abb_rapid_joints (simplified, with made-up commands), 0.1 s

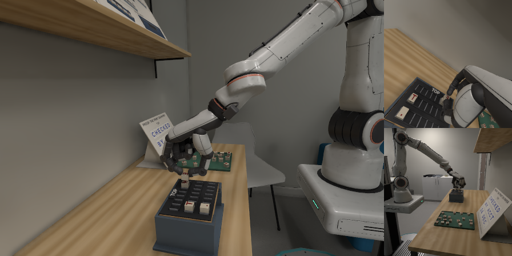R joints -31 1 124 -58 34 64, 558 216 128, 6 -1 -100, 100 -6 6, 4, tips 25 48 155, 25 84 157, 9 64 89, -14 61 80, -31 59 73. Torso joints 440. Base. Camera 418 679 379, 24 -94 -24, -97 -24 -3
MoveAbsJ [-30.5,0.9,124.0,-57.9,33.6,63.6], v10, fine, tool0;
g_MoveTo 4.0;
Set_thumb [24.6,48.5,155.0];
Set_index [25.3,83.5,157.2];
Set_middle [8.9,64.0,89.1];
Set_ring [-14.1,60.7,79.9];
Set_little [-31.1,59.1,72.7];
Set_torso [440.4];
Set_base [0.0,0.0,0.0];

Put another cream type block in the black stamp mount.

MoveAbsJ [-29.9,1.7,124.0,-54.9,28.9,61.3], v150, fine, tool0;
g_MoveTo 0.6;
Set_thumb [25.6,56.6,151.6];
Set_index [26.7,75.8,153.7];
Set_middle [8.9,63.2,89.7];
Set_ring [-14.3,61.1,79.5];
Set_little [-30.6,59.0,72.8];
Set_base [0.2,0.0,0.0];
